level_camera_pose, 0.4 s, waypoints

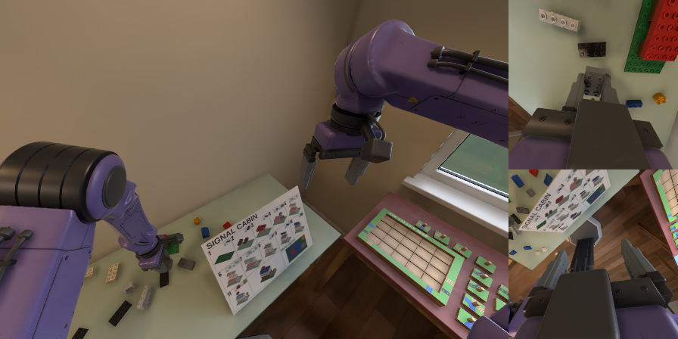R 158 252 261, 0 100 0, 99 0 11, 94. L -331 667 245, 0 100 0, -14 0 99, 30. Base. Camera 770, 0 65 76, 100 0 0
R539563315500600500599500511094 L417667311500600500486500599030 B500500500

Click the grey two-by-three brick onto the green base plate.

L409673337500600500474500597000
